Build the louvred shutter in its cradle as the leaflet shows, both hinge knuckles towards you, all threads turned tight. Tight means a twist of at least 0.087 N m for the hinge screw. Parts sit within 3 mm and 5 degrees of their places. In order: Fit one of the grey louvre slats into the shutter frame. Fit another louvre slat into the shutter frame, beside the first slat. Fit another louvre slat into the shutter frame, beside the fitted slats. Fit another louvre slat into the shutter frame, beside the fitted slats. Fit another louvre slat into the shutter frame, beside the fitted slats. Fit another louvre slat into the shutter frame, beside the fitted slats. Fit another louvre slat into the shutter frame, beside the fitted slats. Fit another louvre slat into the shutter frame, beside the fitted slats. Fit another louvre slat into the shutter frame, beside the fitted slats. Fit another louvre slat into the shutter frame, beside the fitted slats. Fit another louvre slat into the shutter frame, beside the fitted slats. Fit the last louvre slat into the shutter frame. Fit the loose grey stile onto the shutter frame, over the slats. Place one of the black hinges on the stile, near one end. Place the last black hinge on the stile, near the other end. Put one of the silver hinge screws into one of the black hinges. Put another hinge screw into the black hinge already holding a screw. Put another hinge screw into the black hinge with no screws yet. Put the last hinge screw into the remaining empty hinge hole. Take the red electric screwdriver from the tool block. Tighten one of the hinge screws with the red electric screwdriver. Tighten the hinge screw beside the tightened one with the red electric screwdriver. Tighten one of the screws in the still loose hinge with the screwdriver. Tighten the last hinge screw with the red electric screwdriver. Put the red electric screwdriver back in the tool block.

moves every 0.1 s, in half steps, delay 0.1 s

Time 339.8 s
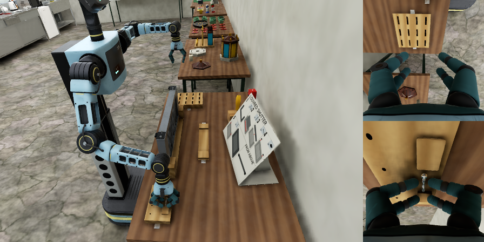C536 R469718394499597476600500498012t518486609i519514609m481514609r481486609e398646426 L487641628501600500400501509056t518536631i519463631m481464631r481536631e413589648

Rt500505500i500496500m500495500r500505500
Ri500496501m500495500r500505500
Rt500504501i500496501m500495500r500505500
Rt500504501i500496501r500504500
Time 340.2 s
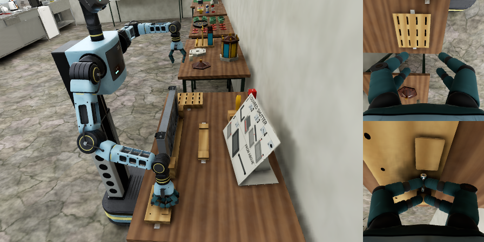C536 R469718394499597476600500498000t518492609i519509608m481508609r481492609e398646426 L487641628501600500400501509056t518536631i519463631m481464631r481536631e413589648

Rt500500499i500499499m500498498r500501498
Rt500501497i500497497m500497496r500503496
Rt500501498r500503497
Rt500502499i500497498m500496497r500504498
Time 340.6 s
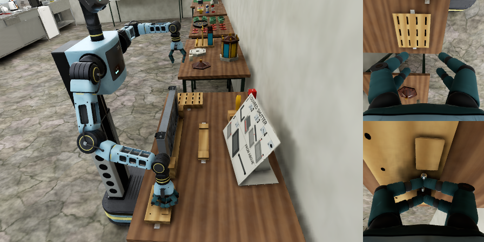C536 R469718394499597476600500498000t518494608i519507608m481506609r481493609e398646426 L487641628501600500400501509056t518536631i519463631m481464631r481536631e413589648

Rm500496498
Ri500498500
hold
hold
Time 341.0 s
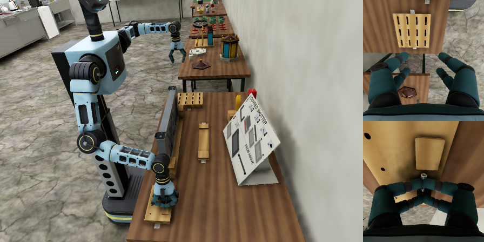C536 R469718394499597476600500498000t518494608i519506607m481506608r481494608e398646426 L487641628501600500400501509056t518536631i519463631m481464631r481536631e413589648

R497496501i500498499
R497492501
R499486502498498499500
R499480502498496499500t500501500i500499500m500497499r500503499
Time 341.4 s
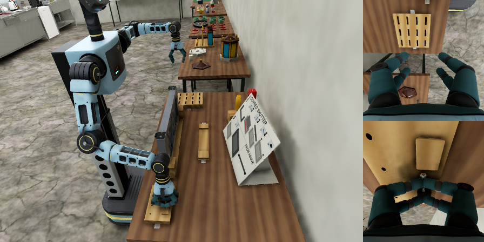C536 R469717394499597476600500498000t518494608i519506608m481506609r481494609e398645426 L487641628501600500400501509056t518536631i519463631m481464631r481536631e413589648

R499478502500492500500m500498499r500502499
R500476500500490500500
R500478500500488500500m500497498r500503498
R500480500500486500500
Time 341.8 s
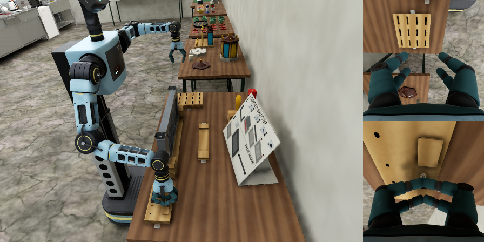C536 R469714395500597476600500502000t518494608i519506609m481506609r481493609e396645425 L487641628501600500400501509056t518536631i519463631m481464631r481536631e413589648

R500486500
hold
R500498500500498500500i500498498
Rt500502499m500496498
